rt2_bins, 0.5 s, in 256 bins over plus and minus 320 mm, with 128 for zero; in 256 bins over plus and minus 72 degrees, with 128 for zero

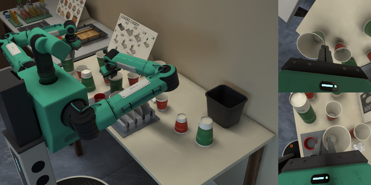R 459 156 147, 13 47 -87, 99 -10 10, 18. L 437 529 133, -6 9 -99, 50 -86 -11, 2. Camera -394 -1207 1191, 50 64 -59, 77 -64 -5

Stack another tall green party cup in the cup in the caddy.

0 140 119 145 122 126 132 206 134 128 146 128 128 128 255
